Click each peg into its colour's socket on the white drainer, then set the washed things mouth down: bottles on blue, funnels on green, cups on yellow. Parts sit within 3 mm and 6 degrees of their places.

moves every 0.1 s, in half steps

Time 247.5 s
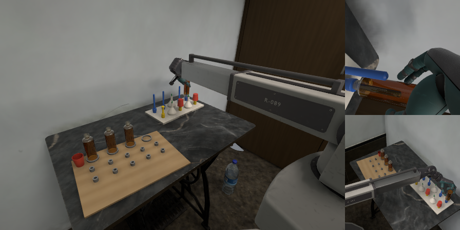C528 R522592526563571531458498591051t515514622i524580623m507580623r492530577l482532569e517552464

hold
R499488502
R497470501
R496442495499500502500
R494424487497498505500
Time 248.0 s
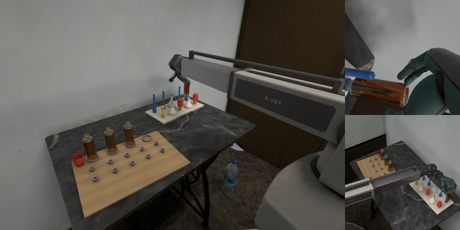C528 R521586526563572530458498591051t515514622i524580623m507580623r491531578l482532570e516547464

R480438461490496512500
R465470434481494521500
R457492417478492526500
R456502414477492528500
R456508414476492530500
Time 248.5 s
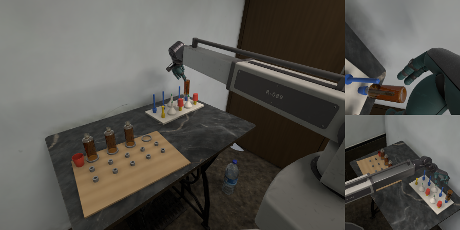C528 R512578508546586522452503588051t515514622i524580623m507580623r491531578l482532570e517533453

R453510414476492530500
R453510414476492530500
R455510415476492530500
R455510415475492531500
R455510415475492531500
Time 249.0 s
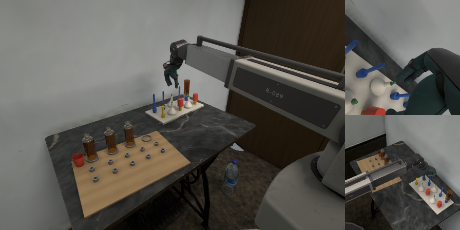C528 R498580484520598505444507583051t515514622i524580623m507580623r491531578l482532570e520530440

R455512415476492530500
R453512414476492530500
R455512415476492530500
R455512415476492530500
R457512417476492530500
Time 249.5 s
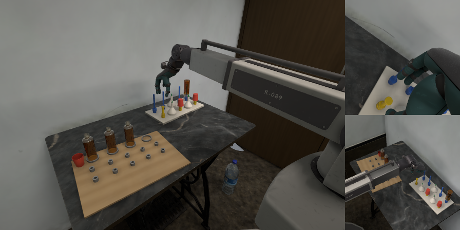C528 R484583460494599485436508576051t515514622i524580623m507580623r491531578l482532570e522534428

R455512415476492530500
R454514417476492530500
R454514417476492530500
R455514415475492531500
R455514415476492530500
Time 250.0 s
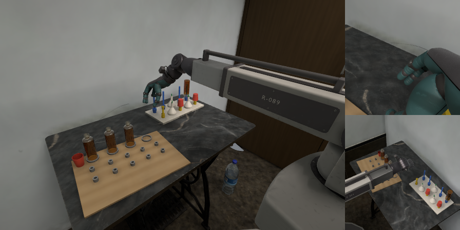C528 R471586437470588464429505570051t515514622i524580623m507580623r491531578l482532570e523542417

R456514418477492528500
R458514425478492526500
R465512436480494523500
R475510455485496519500
R486506474491498511500
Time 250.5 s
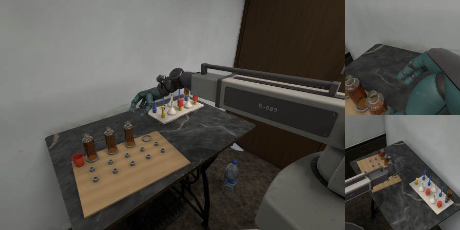C528 R460588417455572447424500565051t515514622i524580623m507580623r491531578l482532570e521552409

hold
hold
hold
hold
R491532492
R484564480
